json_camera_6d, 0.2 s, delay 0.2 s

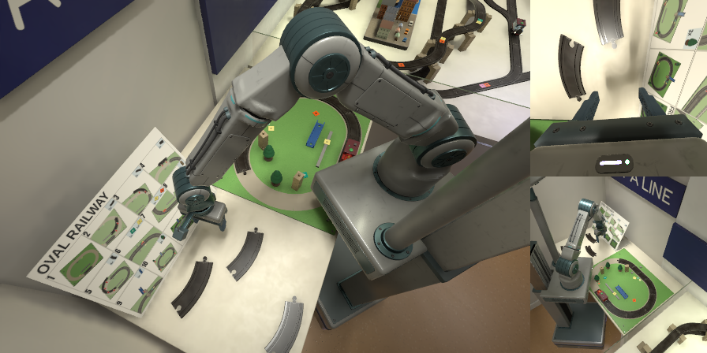R -158 132 753, -1 51 86, -96 -26 14, 70. Base. Camera 1617, 2 -51 -86
{"arm": {"position": [-0.158, 0.132, 0.753], "rotation": [-0.294, 0.822, -0.488, -0.956, -0.258, 0.140], "gripper": 0.070}, "base": [0.000, 0.000, 0.000]}

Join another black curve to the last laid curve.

{"arm": {"position": [-0.187, 0.242, 0.714], "rotation": [-0.390, 0.791, -0.471, -0.921, -0.341, 0.189], "gripper": 0.070}, "base": [0.000, 0.000, 0.000]}
